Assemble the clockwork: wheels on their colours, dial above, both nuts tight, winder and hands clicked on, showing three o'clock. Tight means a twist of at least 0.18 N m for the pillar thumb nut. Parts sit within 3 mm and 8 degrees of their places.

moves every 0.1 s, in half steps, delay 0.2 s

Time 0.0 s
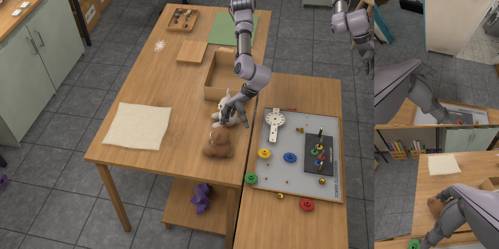C548 R526768491499582443425537554096t515488623i526605624m505606625r484606622l460602603e537687579 L659743528476574437411457483096t515512623i526395624m505394625r484394622l460398603e652700635

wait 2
Lr501511501l500502501
Lr504542494l505524507
Lr505563467l511553495
Lr503549448l512559467
Lr501521458l507537454
Lr500503480l501509467
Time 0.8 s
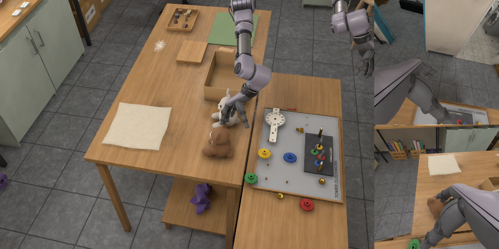C548 R526768491499582443425537554096t515488623i526605624m505606625r484606622l460602603e537687579 L659743528476574437411457483096t515512623i526395624m505394625r488439613l466427609e652700635

Lr500501493l499498485
Lr500500495l500499494
R488488490499500502500 L498504506500506494500t500497501i500503501m500504500
R470472474493502505500 L493510515499514483500t500493501i499507501m500507500
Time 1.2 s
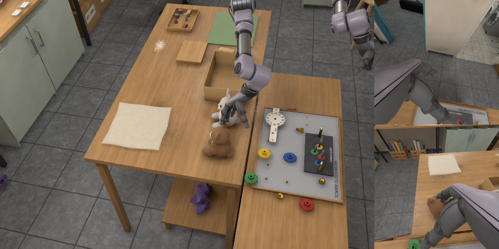C548 R526768491499582443425537554096t515488623i526605624m505606625r484606622l460602603e537687579 L659743528476574437411457483096t515512623i526395624m505394625r489461570l473462563e652700635

R455456461489504506500 L489518525501522472500t500490501i499510501m500510500l500500499
R449450458489504506500 L487524531500530463500t500489500i499510500m500510500
R447446457489504506500 L487526531500538460500t500490500i499509500m500511500
R447444460488504508500 L485526529501540459500t500490500i499510500m500511500
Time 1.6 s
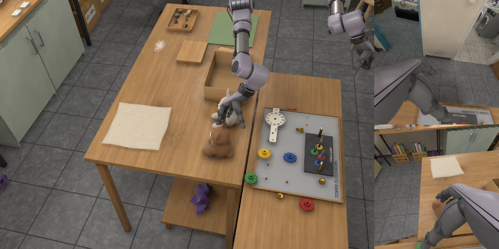C548 R521763486497579439424538553096t515488623i526605624m505606625r484606622l460602603e535686577 L658745531479576439406467492088t515505624i525402626m505401625r489460566l473462560e647699639

R450442460488504508500 L488526526501540459500t500490500i499510500m500511500
R449442461488504508500 L489528525503540460500t500489500i499510500m500511500
R451440462486504507500 L490528523504540461500t500489500i499510500m500511500
R449438464486504507500 L490528523504542461500t500490500i499510500m500511500
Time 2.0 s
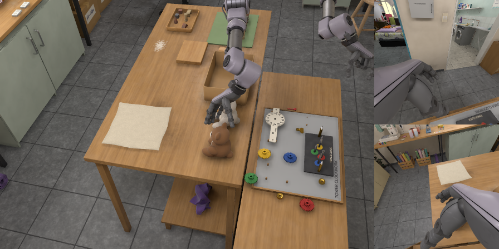C548 R509751476491574433424538552096t515488623i526605624m505606625r484606622l460602603e531683573 L655751537487583445402498520062t515492624i524415626m505415625r489460566l473462559e642696648

R451438468489504506500 L489530522506544463500t500490500i499511500m500510500
R454436468489504506500 L490532521509544463500t500491500i499506500m500505500
R452436469488506508500 L491532516509542465500t500497500i500505500m500504500
R451434471488506508500 L493534515509540471500t500497500
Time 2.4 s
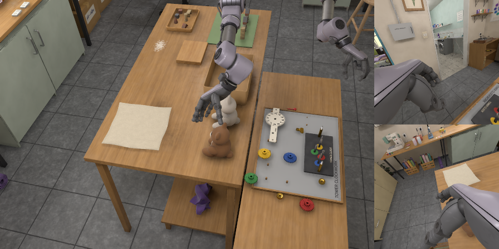C548 R498737468485566427424539551096t515488623i526605624m505606625r484606622l460602603e526680570 L653758542496588452416523549036t515479624i523428626m505429625r489460566l473462559e646693652

R454434474488504508500 L495536512509536474500t500495499i500505499m500504499r500500499
R453432475488504508500 L495534509508530478500t501481495i499510497m500510497r500500497l500500498
R454432476489504506500 L498528506506524484500t500499500i500501500m500501500r500499500l500501500
R460434479489504506500 L499524502504516490500t500505501i500496501m500497501r500500501l500500501
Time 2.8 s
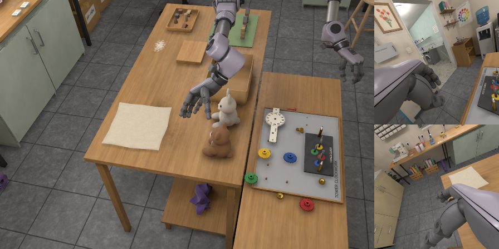C548 R488723462479559422423540550096t515488623i526605624m505606625r484606622l460602603e522676567 L652765546504591459442536573025t515474624i522434626m505433625r489460566l473462559e652692653

R466446484490504505500 L500516500502510494500l500500501
R474458488492502503500 L500506500
R482474493495502503500
R494488498
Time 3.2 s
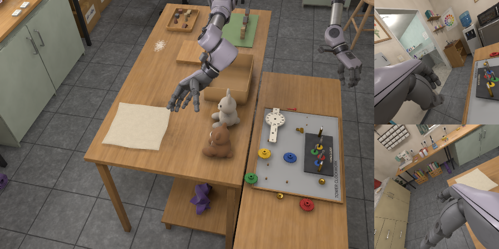C548 R478708457474551418423540549096t515488623i526605624m505606625r484606622l460602603e517672564 L652771547507592461456538581024t515473624i522434626m505434625r489460566l473462560e655692651

hold
hold
hold
B501500499
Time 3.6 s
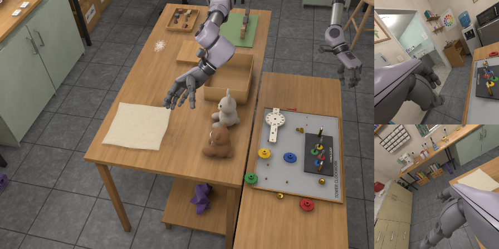C548 R477705456473549417423540549096t515488623i526605624m505606625r484606622l460602603e517671564 L652771547507592461455538581024t515473624i522433626m505434625r489460566l473462560e655692651

B509497490
B522493475
B536488458
R495496496 B547484445
B554481438
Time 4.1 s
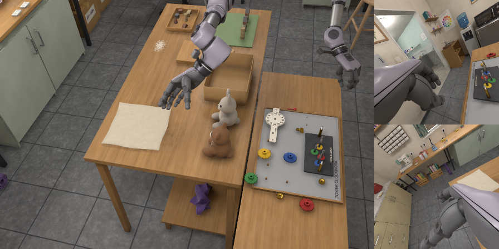C548 R470706456470549418425540552096t515488623i526605624m505606625r484606622l460602603e513671563 L647771541506592461458538583024t515473624i522433626m505434625r489460566l473462560e654692645

B556480436
B553481439
B546484446
B536488458
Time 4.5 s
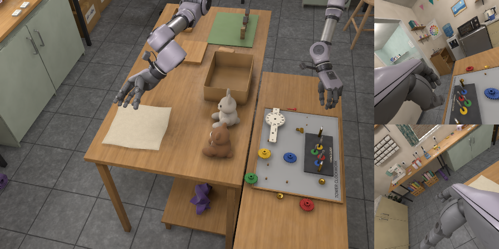C548 R422705461454549426436540566096t515488623i526605624m505606625r484606622l460602603e483671557 L613771509498592461475538589024t515473624i522433626m505434625r489460566l473462560e639692605

B523492472
B509497490
hold
hold
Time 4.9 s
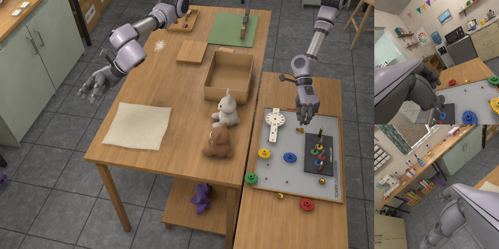C548 R396705468446549431444540572096t515488623i526605624m505606625r484606622l460602603e470671557 L591771494493592461486538592024t515473624i522433626m505434625r489460566l473462560e630692591

hold
hold
L500500500
hold
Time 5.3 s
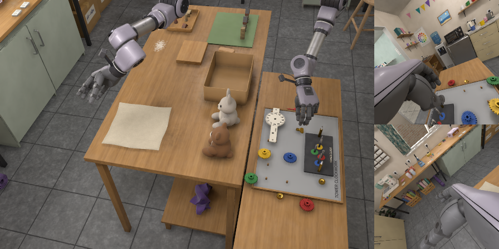C548 R397705468447549431444540572096t515488623i526605624m505606625r484606622l460602603e471671557 L592771495493592461485538591024t515473624i522433626m505434625r489460566l473462560e631692592

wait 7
R500508500e500508500 L500508500e500508500
R500520500e500520500 L500520500e500520500
R500534500e500534500 L500534500e500534500
R500546500e500542500 L500546500e500542497
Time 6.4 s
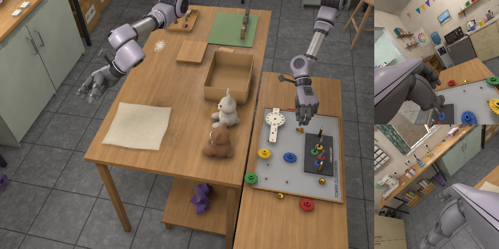C548 R397707468447549431444540572096t515488623i526605624m505606625r484606622l460602603e471673557 L592772495493592461485538591024t515473624i522433626m505434625r489460566l473462560e630694591

R500552500e500542500 L500550500e498544496
R500550500e500540500 L500548500e498544496
R500544500e500542500 L500546500e500544497
R500540500e500542500 L500542500e500542500
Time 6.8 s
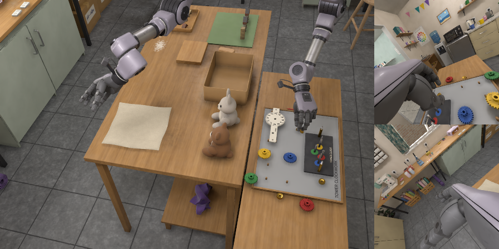C548 R397715468447549431444540572096t515488623i526605624m505606625r484606622l460602603e471680557 L592780495493592461485538591024t515473624i522433626m505434625r489460566l473462560e630701591

R500540500e500542500 L500540500e500542500
R500540500e500542500 L500538500e502540501
R500540500e500542500 L500538500e500540500
R500538500e500540500 L500540500e500540500
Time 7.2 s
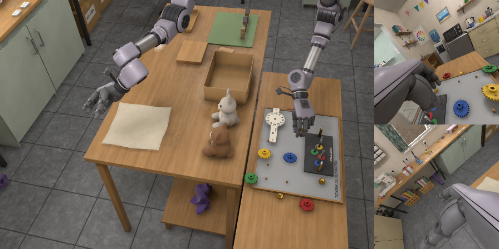C548 R397725468447549431444540572096t515488623i526605624m505606625r484606622l460602603e471689557 L592790495493592461485538591024t515473624i522433626m505434625r489460566l473462560e630711591

R500542500e500542500 L500542500e500542500
R500540500e500542500 L500540500e502542501
R500532500e500544500 L500532500e500540506
R500516500e500530500 L500516500e502526507
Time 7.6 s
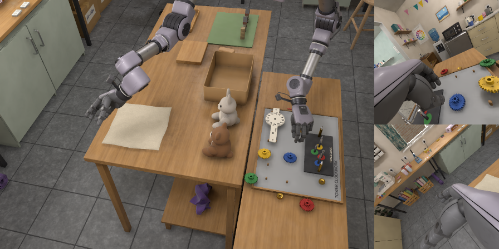C548 R397735468447549431444540572096t515488623i526605624m505606625r484606622l460602603e471700557 L592800495493592461485538591024t515473624i522433626m505434625r489460566l473462560e630722591

hold
hold
L500502500
hold
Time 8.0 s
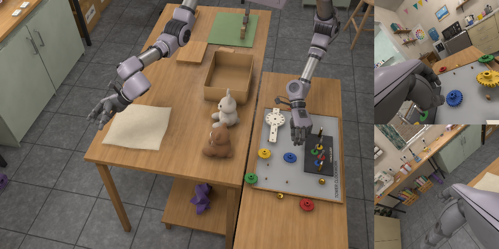C548 R397738468447549431444540572096t515488623i526605624m505606625r484606622l460602603e471704557 L592803495493592461485538591024t515473624i522433626m505434625r489460566l473462560e631725592

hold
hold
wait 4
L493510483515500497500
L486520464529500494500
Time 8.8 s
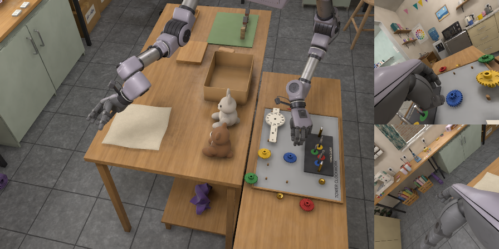C548 R397738468447549431444540572096t515488623i526605624m505606625r484606622l460602603e471704557 L592803495493592461485538591024t515473624i522433626m505434625r489460566l473462560e630725592

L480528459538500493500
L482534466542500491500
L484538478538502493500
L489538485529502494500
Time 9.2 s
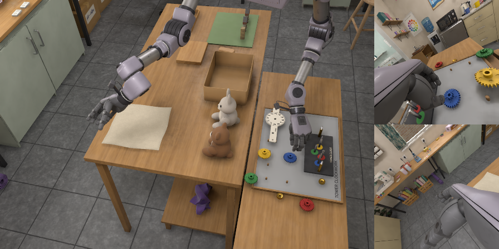C548 R397738468447549431444540572096t515488623i526605624m505606625r484606622l460602603e471704557 L590808489497598482486518597025t515473624i522433626m505434625r489460566l473462560e620731585

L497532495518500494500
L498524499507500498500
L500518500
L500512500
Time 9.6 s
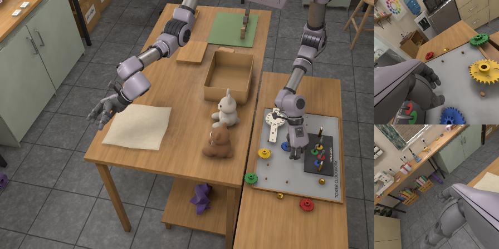C548 R397738468447549431444540572096t515488623i526605624m505606625r484606622l460602603e471704557 L588815487500600500487500599025t515473624i522433626m505434625r489460566l473462560e616734579

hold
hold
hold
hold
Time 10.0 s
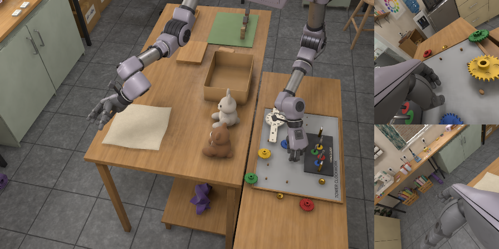C548 R397738468447549431444540572096t515488623i526605624m505606625r484606622l460602603e471704557 L588817487500600500487500599025t515473624i522433626m505434625r489460566l473462560e615734578

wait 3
L500490500
L500478500
L500468500
L500460503500504500500
L501452514500516500500
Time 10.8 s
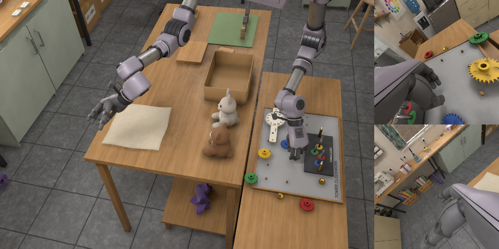C548 R397738468447549431444540572096t515488623i526605624m505606625r484606622l460602603e471704557 L588814487500600500487500599025t515473624i522433626m505434625r489460566l473462560e615734579

L504448530500532500500
L508456546500544500500
L508470555500548500500
L508482555500544500500
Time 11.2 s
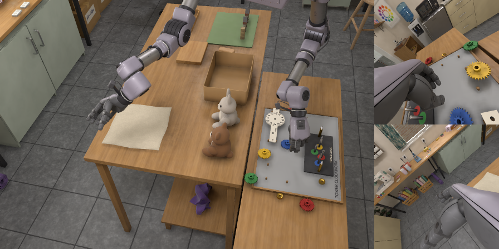C548 R397738468447549431444540572096t515488623i526605624m505606625r484606622l460602603e471704557 L588804491500600500504500600025t515473624i522433626m505434625r489460566l473462560e620731585

L506492548500536500500
L504498535500526500500
L503502527500516500500
L501502514500508500500
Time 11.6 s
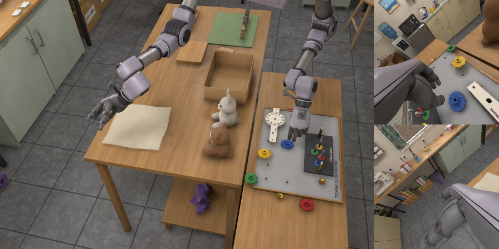C548 R397738468447549431444540572096t515488623i526605624m505606625r484606622l460602603e471704557 L590801502500600500533500594025t515473624i522433626m505434625r489460566l473462560e628725594

hold
hold
hold
hold
hold
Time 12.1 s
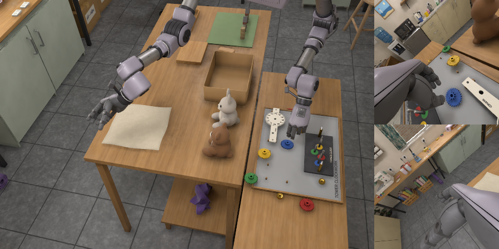C548 R397738468447549431444540572096t515488623i526605624m505606625r484606622l460602603e471704557 L590801505500600500538500592025t515473624i522433626m505434625r489460566l473462560e629723596

hold
L496518502
L492536503
L490544505
L495546503
L499540502
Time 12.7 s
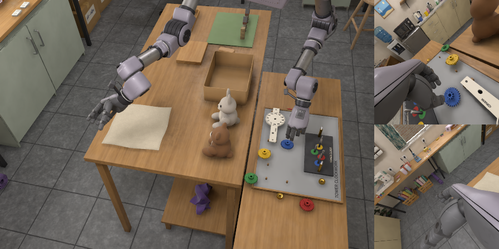C548 R397738468447549431444540572096t515488623i526605624m505606625r484606622l460602603e471704557 L589805505500600500538500592025t515473624i522433626m505434625r489460566l473462560e627724596

L499534502
L499528502
L498522499
L500518500
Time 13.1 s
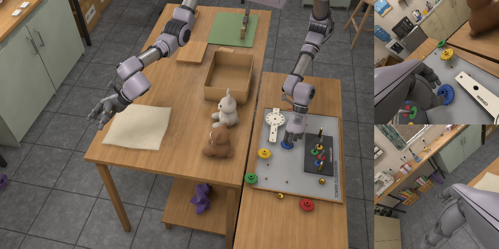C548 R397738468447549431444540572096t515488623i526605624m505606625r484606622l460602603e471704557 L588814506500600500538500592025t515473624i522433626m505434625r489460566l473462560e625726593

L500512500
hold
hold
hold
